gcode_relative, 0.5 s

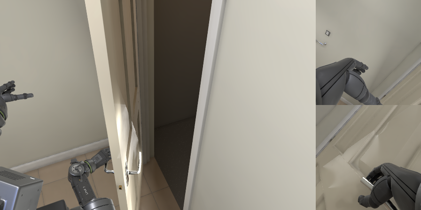R 545 -339 1011, 30 -58 -76, 22 -73 64, 38, tips 13 15 104, 18 65 105, 3 66 105, -10 64 102, -23 65 92. L 498 -88 1574, 48 -85 -24, -87 -50 4, 81, tips 13 10 103, 18 -89 104, 3 -89 105, -11 -90 102, -24 -88 86. Camera -361 -204 2260, 65 -28 -71, -39 -92 1

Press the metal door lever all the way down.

T1 G91 G1 X-8.5 Y-0.1 Z-41.0 A6.2 B13.5 C0.6 S23.6
T1 M100 (thumb) -0.8 0.8 0.8
T1 M100 (index) 0.0 -1.5 1.5
T1 M100 (middle) 0.0 -1.8 1.0
T1 M100 (ring) 0.0 -3.2 0.1
T1 M100 (little) 0.0 -1.2 0.0
T2 G91 G1 X-0.2 Y0.4 Z0.1
